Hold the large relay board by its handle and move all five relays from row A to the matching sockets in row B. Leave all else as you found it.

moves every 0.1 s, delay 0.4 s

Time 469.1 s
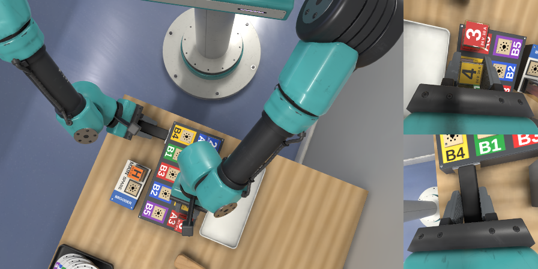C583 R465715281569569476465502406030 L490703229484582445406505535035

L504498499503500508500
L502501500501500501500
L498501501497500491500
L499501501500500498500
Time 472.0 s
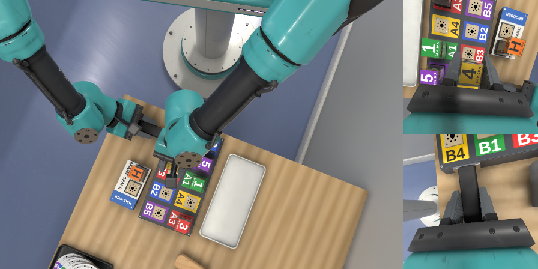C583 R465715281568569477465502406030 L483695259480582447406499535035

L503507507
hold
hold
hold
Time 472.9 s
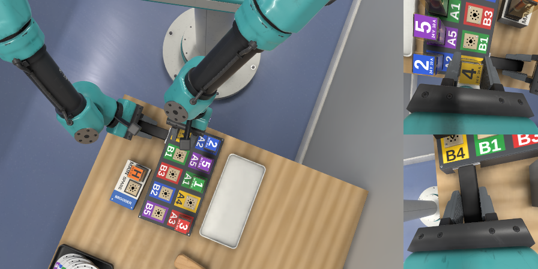C583 R465715281568569477465502406030 L488700274480582447406500535035

L500506500
L500506500
L500507500
L500508500
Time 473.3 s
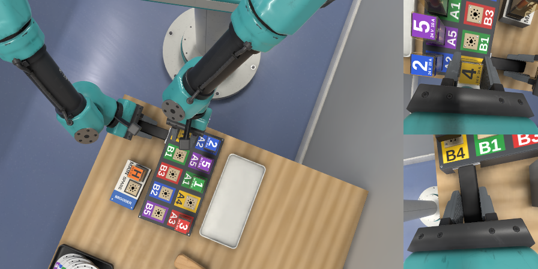C583 R465715281568569477465502406030 L488701273481582446406501535035

L500509500
L500511500
L500513500
L500513500
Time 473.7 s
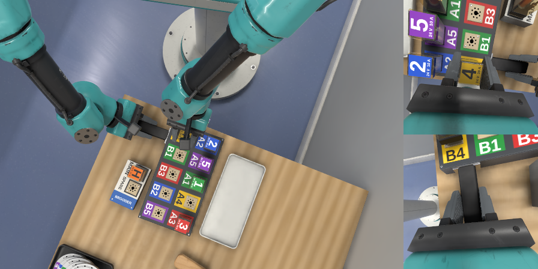C583 R465715281568569477465502406030 L488703273481582446406501535035

hold
L500510500
hold
hold
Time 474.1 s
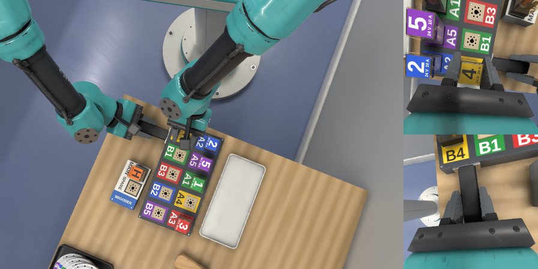C583 R465715281568569477465503406030 L488704273481582446406501535035

L500506500
L500502500501500500512
hold
L500501500
hold
L500498500
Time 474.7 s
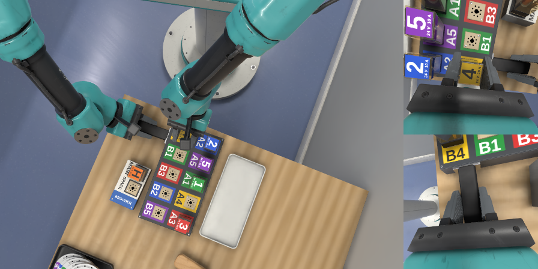C583 R465715281568569477465503406030 L488704273480582446406500535037

L500490500
L500479500
L500468498
L500463493499500500500
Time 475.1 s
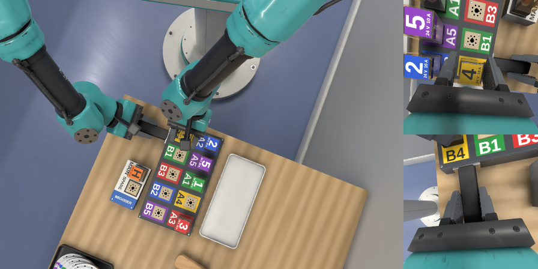C583 R465715281568569477465503406030 L488704273481582446406500535047

L499469479498500501500
L498478466498500501500
L498489457497500501500
L498495454496500502503
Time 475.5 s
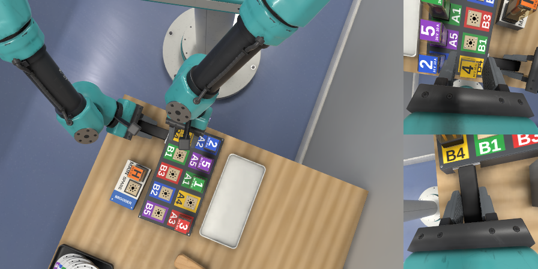C583 R465715281568569477465503406030 L488692272481582446406501535047

L499499452497500502500
L498499451497500502500
L498499451496500502500
L498500452496500501500
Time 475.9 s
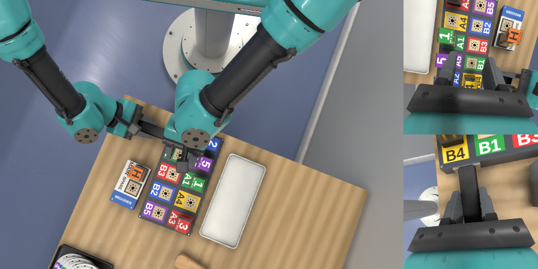C583 R465715281568569477465503406030 L487686255479579442406501534050

L498501452496500501500
L498504453496500502500
L498513459496500502500
L499523468497500501500
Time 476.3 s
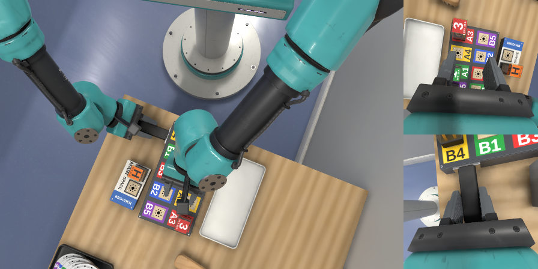C583 R465715281568569477465503406030 L486686234478576439406500534050

L499530482
L500533493
L499528499
L500520500
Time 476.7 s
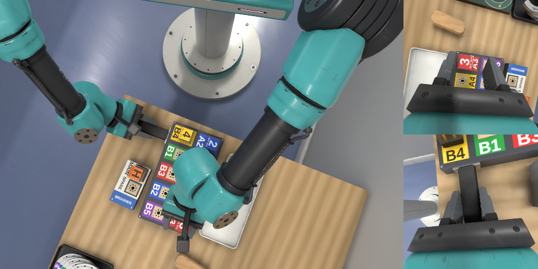C583 R465715281568569477465503406030 L486691217477573435406500534050

L500510500
hold
hold
L500501501500500500460
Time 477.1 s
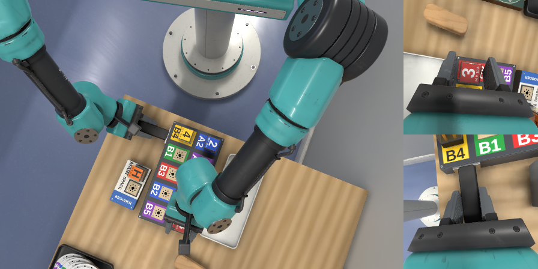C583 R465715281568569477465503406030 L486703215476572435406500535050

L500501500500500500460
L500500500500500500460
L500500500500500500461
hold
hold
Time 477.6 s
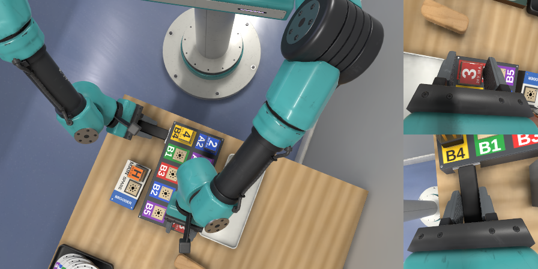C583 R465715281568569477465503406030 L486704215476572435406500535044

L500499500500500501500
R500500501502500499500 L501497500501500503500
R500500501503500499500 L502495500501500504500
L499494501498500496500
L496494502496500489500
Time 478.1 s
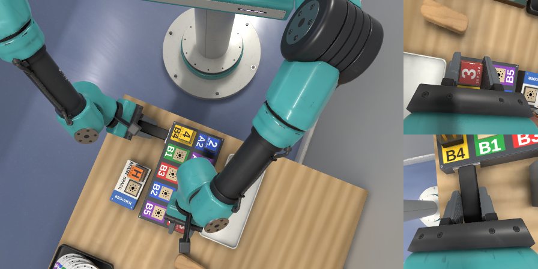C583 R465715281568569477465503406030 L486704215476572435406500535035

L498496501499500498500
L504497499503500508500
L502497500501500501500
L496496501497500492500
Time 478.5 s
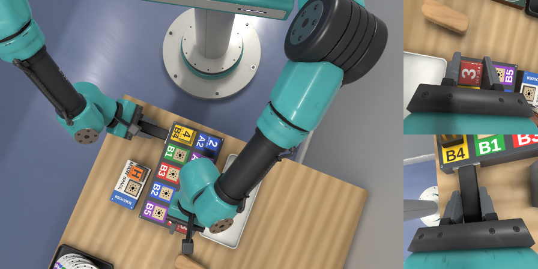C583 R465715281569569477465503406031 L485703215478572434406503535035

L498496500499500498500
L504497499503500508500
L502497500500500502500
L496497501496500492500
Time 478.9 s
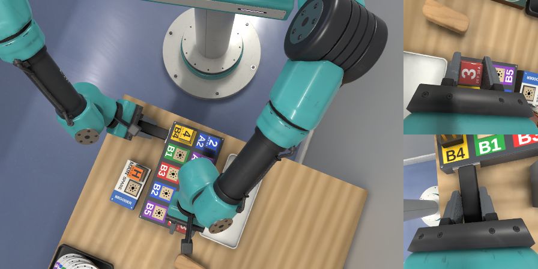C583 R465715281569569477465504406031 L485703215478572434406503535035

L499496501499500498500
L504497499503500508500
L502497499501500502500
L496497501497500492500
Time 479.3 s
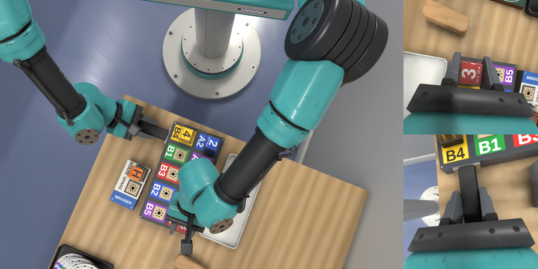C583 R465715281569569477465504406031 L485702215478572434406503535035

R500500501 L499497501499500498500
L504497499503500508500
R501500500 L503497500500500502500
L496497501496500492500
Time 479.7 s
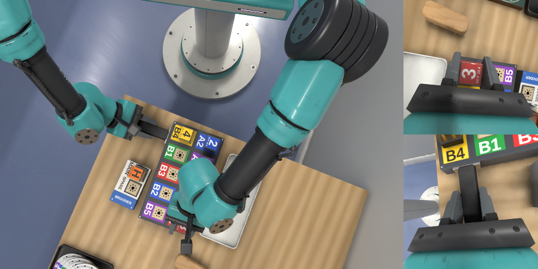C583 R465715281569569477465504406031 L485702215478572435406503535035

L498497500499500498500
L504497499503500508500
L503497500501500502500
L497498501497500492500
